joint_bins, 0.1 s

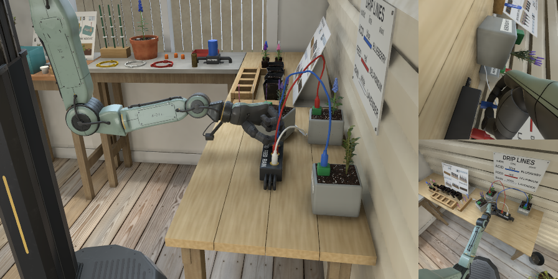R joints 7 -1 101 -14 -25 -54, 674 -126 872, 58 -71 -41, 80 58 13, 0, tips 20 42 127, 24 70 130, 8 54 76, -14 51 68. Torso joints 640. Base. Camera 383 -1158 1385, 7 90 -43, 99 -10 -5

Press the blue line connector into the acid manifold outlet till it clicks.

125 129 126 112 126 145 0 128 128 128 128 128 128 128 128 128 128 128 128 128 128 128 128
